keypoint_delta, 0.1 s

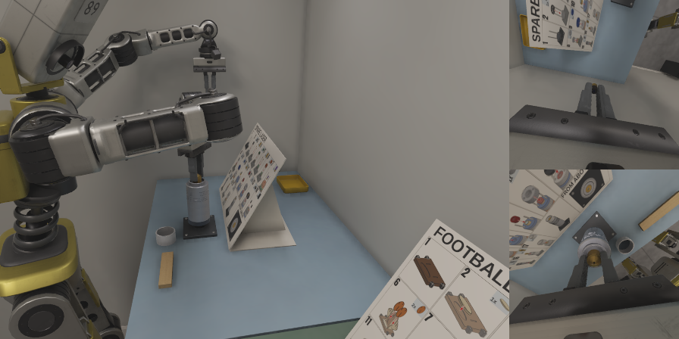R -167 359 897, 0 100 0, -34 0 -94, 25. L -158 164 1206, 0 100 0, -98 0 -18, 10. Base. Camera 1397, 0 35 93, 100 -1 0

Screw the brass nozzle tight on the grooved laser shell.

R501500499499500473500500529 L500501500510500502490500498 B500500500
